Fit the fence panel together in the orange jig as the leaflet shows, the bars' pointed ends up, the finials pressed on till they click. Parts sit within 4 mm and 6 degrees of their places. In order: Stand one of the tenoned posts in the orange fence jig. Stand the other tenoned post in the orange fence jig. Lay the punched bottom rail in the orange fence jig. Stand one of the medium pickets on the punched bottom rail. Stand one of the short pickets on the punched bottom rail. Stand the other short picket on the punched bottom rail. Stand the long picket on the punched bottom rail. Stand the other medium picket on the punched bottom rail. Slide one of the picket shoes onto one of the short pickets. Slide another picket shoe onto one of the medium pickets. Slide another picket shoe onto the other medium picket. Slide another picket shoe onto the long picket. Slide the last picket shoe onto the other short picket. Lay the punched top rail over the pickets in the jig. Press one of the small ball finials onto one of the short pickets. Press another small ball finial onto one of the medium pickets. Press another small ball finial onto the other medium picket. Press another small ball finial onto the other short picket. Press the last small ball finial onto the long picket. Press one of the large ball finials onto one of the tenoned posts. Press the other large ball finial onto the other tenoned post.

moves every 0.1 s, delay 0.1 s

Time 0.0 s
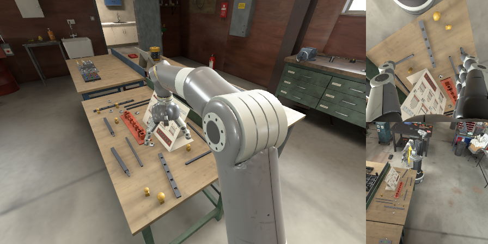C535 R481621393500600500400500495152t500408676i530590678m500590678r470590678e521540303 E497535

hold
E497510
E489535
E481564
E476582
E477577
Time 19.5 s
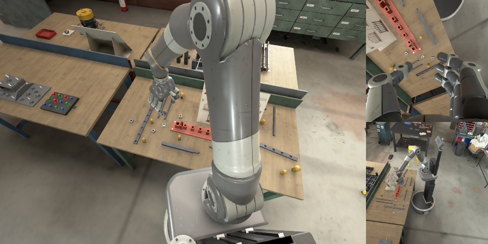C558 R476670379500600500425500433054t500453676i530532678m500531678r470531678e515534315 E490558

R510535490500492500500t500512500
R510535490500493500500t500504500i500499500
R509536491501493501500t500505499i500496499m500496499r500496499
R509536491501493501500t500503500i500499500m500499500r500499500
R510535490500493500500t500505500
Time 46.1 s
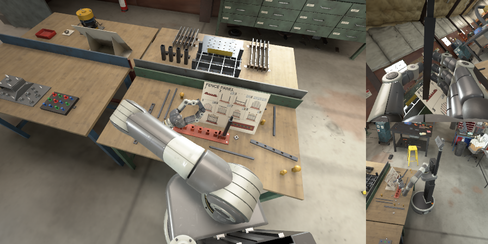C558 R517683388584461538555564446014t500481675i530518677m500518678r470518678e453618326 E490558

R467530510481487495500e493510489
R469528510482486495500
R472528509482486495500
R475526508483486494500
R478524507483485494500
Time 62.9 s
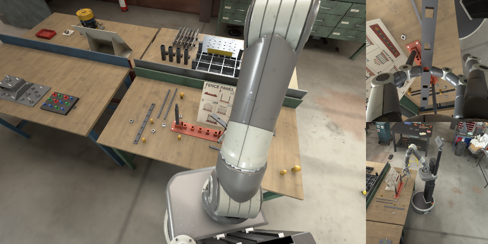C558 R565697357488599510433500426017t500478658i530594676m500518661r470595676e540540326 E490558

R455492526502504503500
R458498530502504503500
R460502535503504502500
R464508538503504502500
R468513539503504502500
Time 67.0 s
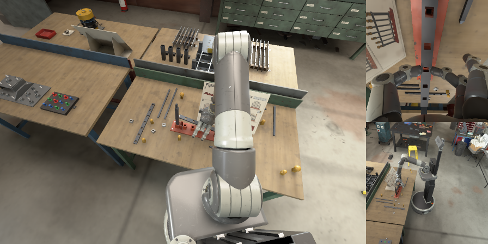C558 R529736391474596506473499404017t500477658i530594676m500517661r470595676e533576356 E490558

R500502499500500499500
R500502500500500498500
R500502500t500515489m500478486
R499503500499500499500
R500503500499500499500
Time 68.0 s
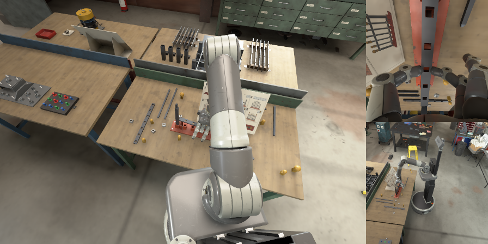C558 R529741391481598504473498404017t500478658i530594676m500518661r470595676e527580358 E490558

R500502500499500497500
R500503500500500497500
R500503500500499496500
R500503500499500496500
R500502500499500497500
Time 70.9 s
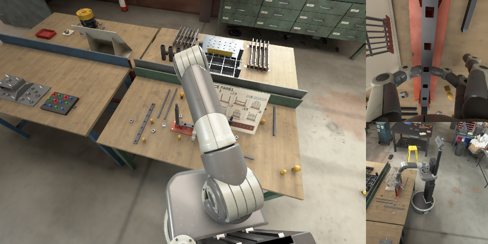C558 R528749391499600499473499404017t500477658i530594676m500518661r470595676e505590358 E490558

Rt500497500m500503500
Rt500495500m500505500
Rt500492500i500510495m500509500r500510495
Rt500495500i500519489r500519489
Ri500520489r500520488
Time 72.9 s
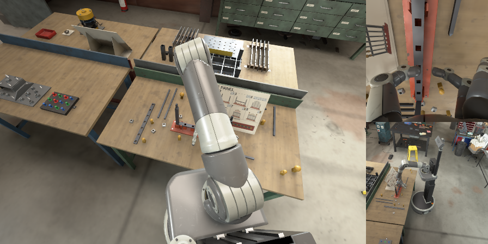C558 R530741382499600498473498404020t500475656i530623658m500519657r470622659e506582355 E490558

R520505450498500501500t500498502i500502498m500504503r500503498
R522505461498501500500t500500502m500505503r500502499e539496504
R523505469r500503498e531500503
R523506471499500501500e527504503
R530506472499500501500e520507504
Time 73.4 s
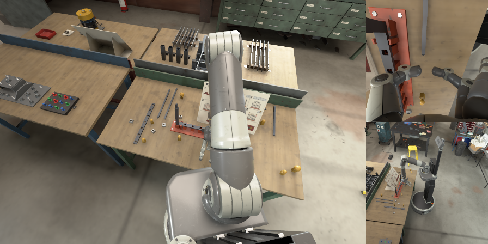C558 R542743359498600495472495404023t500476658i530624657m500522660r470625657e527576356 E490558

R538506472
R545507477499500500500
R554506487499501500500
R557507498500501500500
R550510507
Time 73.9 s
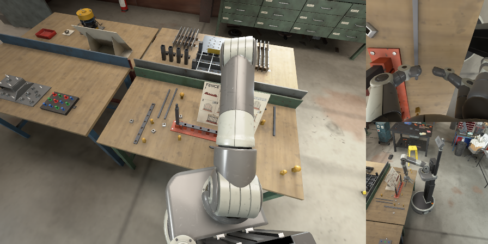C558 R566747349498600494471494405023t500476658i530624657m500522660r470625657e540581358 E490558

R534514510501500499500
R518516507
R506514503
hold
R500501501
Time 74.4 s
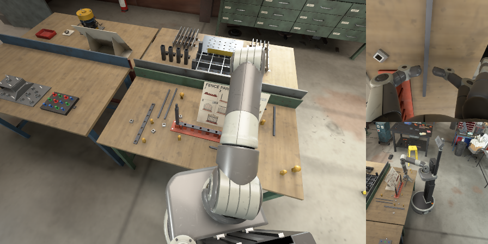C558 R579754351498600495471494404023t500476658i530624657m500522660r470625657e550590360 E490558

hold
hold
R499505500500500499500
R498511500500501499500
R498516500
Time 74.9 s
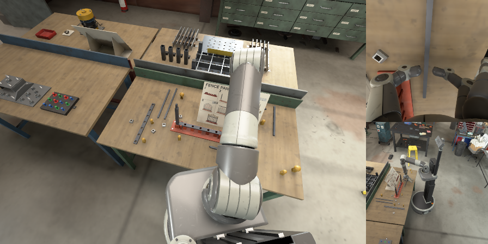C558 R578755352499600495471495405023t500476658i530624657m500522660r470625657e550591360 E490558

R499518500
R500516500
R500512500
R500506500
hold
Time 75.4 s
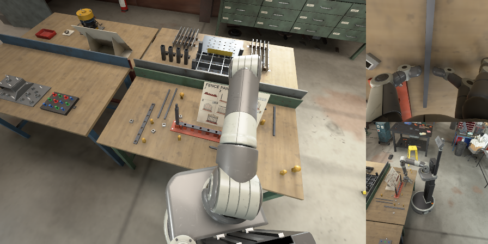C558 R578763352499600495470495405023t500476657i530624657m500522660r470625657e552599362 E490558

Rt500499501
hold
Rt500504501m500496500
Rm500495500
Rm500495500
Rt500503501m500495500
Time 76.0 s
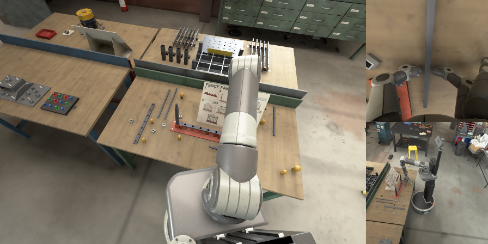C558 R578763352499600496470496405018t500479657i530624657m500520660r470625657e551599362 E490558

Rt500502501m500495500
Rt500502501m500495500
Rt500503501m500500499
Rt500503501m500501500
Rt500501499i500499501m500494497r500499501
Rt500506496i500494505m500484492r500496503
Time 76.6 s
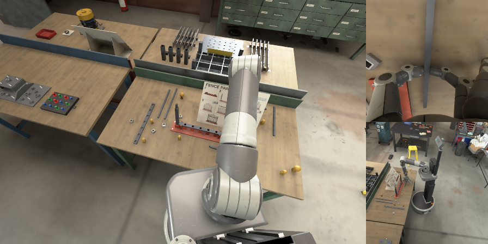C558 R578763352499600496470496405010t500483657i530624657m500516660r470625657e551599362 E490558

Rt500511493i500493506m500476485r500492506
Rt500513493i500492506m500476485r500492506
Rt500514493i500492506r500492506
Ri500492506r500492506
Ri500492505r500492505
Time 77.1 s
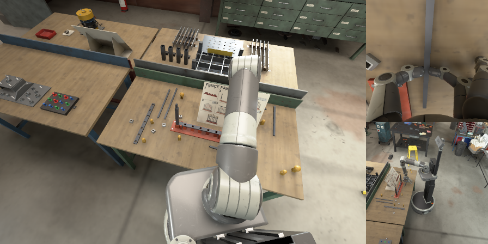C558 R578763352499600495470495405005t500483656i530615665m500512659r470615665e551599362 E490558

Ri500492505m500477485r500492505
Ri500492505r500492505
Ri500492505r500492505
R500499502
R500496502i500492505r500492505
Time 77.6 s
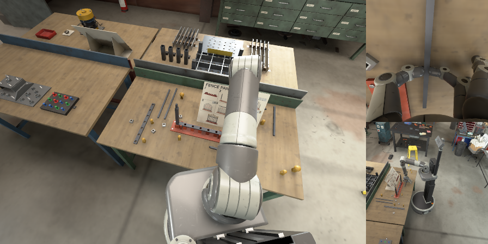C558 R578763351499600494470494405005t500484657i530610668m500512659r470610668e552599362 E490558

R501495503i500492505r500492505
R501495502i500492505r500492505
R500495501i500492504r500492504
R501493501r500492504
R504488501
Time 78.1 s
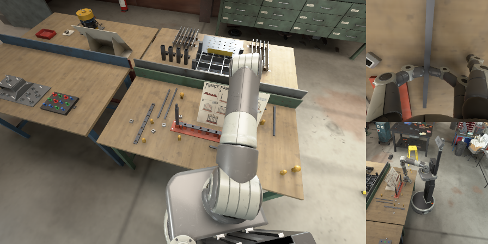C558 R578761351499600495470495405005t500484657i530600674m500512660r470600674e551597362 E490558

R510483500t500513492i500496502r500496502
R523486499
R537493498
R545499498
R548500498
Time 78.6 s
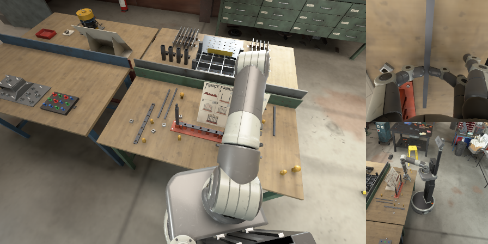C558 R590756351499600495470495405005t500484657i530595676m500512660r470595676e555593360 E490558

R549500498
R548500497
R543501498
R536502499
R522504500
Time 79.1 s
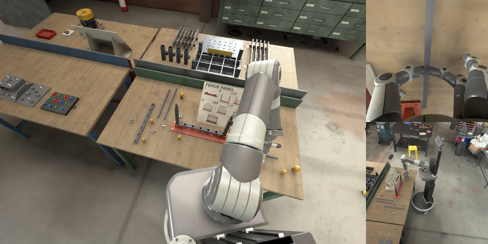C558 R615757350498600495470495405005t500484657i530595677m500512660r470595676e566601357 E490558

R509506500
R503508500
R502508500
R503506500
R502505500
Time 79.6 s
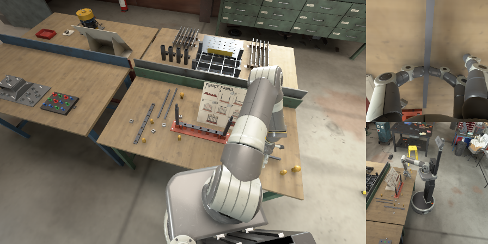C558 R620761350499600495470495405005t500484657i530595676m500512660r470596676e570606357 E490558

R501504500
hold
hold
hold
R500503499t500507496i500499500m500487493r500499500
R500502499t500500501i500501500m500499500r500501500
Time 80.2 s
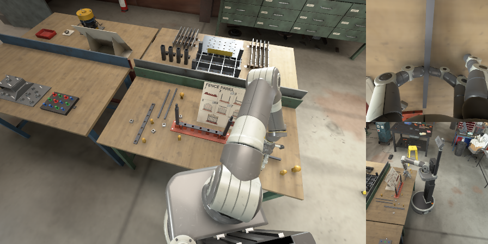C558 R621761350498600493469493405005t500484657i530596676m500512660r470597675e570608357 E490558

Rt500498500i500500501m500501500r500500501
R500499500t500497499i500500501m500502499r500500501
R500492500t500496499i500499500m500503499r500498501
R500485500t500493500i500507496m500509500r500507496
R500482500t500495501i500518489r500514492
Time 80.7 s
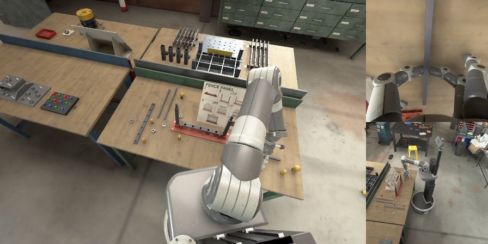C558 R621760350499600494470494405010t500481657i530597676m500514660r470597676e570607357 E490558

R499483500t500496501i500521487r500517490
R499490500i500518487r500515490
Ri500512491r500512491
Ri500507494r500509492
Rr500507494
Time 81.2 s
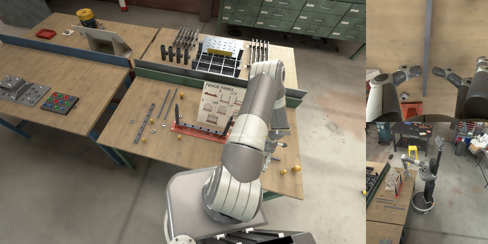C558 R621753350499600495470495405023t500476657i530620661m500522660r470617664e569600356 E490558

Ri500502498
R500497500502504498500r500503497
R500493500504508497500i500501499r500501499
R499488499506512495500
R499486499507516493500
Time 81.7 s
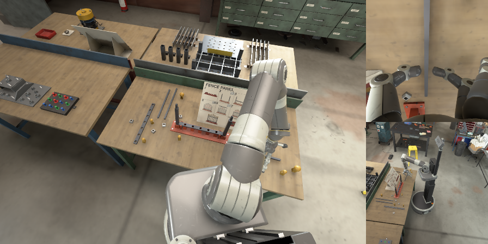C558 R621752350501600498464499407024t500475658i530624657m500522660r470624657e570598355 E490558

R499487499507518493500
R499490499507517494500e508480489
R499491499506517494500e498487496
R498491499506519494500e475499511
R498491501507521493500e463505518
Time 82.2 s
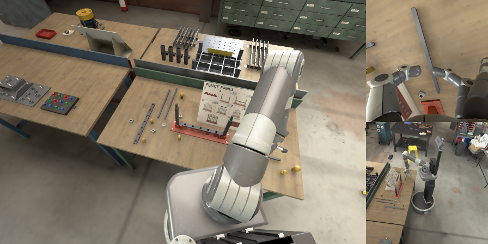C558 R620746350515599508437516424024t500475658i530624657m500522660r470625657e572586351 E490558

R498493502507523492500
R499494500507525492500
R498495500507527493500
R496496500506527493500
R494497498505527494500
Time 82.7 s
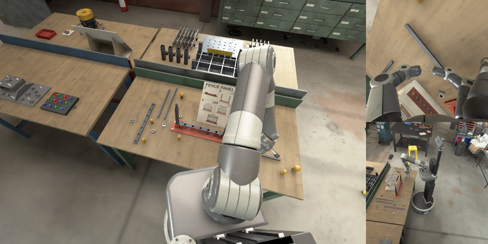C558 R620742350532594510414533462024t500475658i530624657m500522660r470625657e555589358 E490558

R494497497505527495500
R493497496504527497500
R491498495504528498500
R490498496504528498500
R489499496504528499500
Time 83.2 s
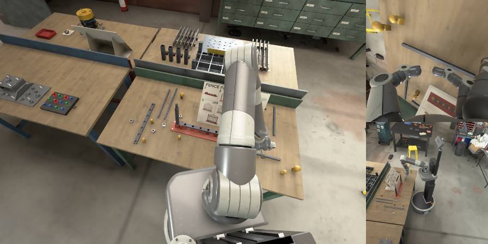C558 R616740348542591499410541514024t500475658i530624657m500522660r470625657e544589361 E490558

R488499497504527500500
R487499497504527501500
R485500498505528502500
R484500499505528503500
R482501501505527504500
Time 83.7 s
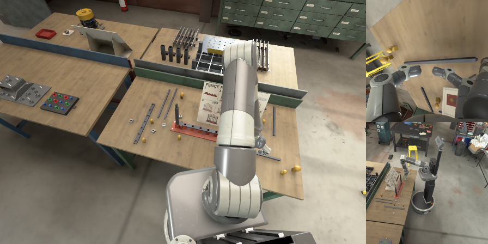C558 R609739345537592485431538561024t500475658i530624657m500522660r470625657e544586360 E490558

R482501504506527505500
R480502508507526505500
R479502513508526506500
R479504520510526506500
R481506526510526506500
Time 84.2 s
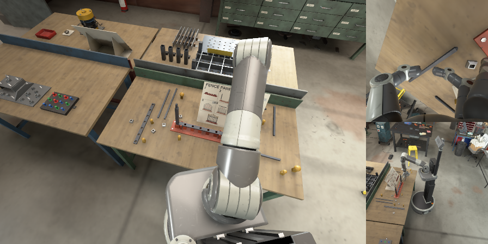C558 R598740349521596482469524592024t500475658i530624657m500522660r470625657e551581356 E490558

R485511523511525506500
R490518517512524506500
R496521509512522506500
R500520504511519505500
R500517500509514503500
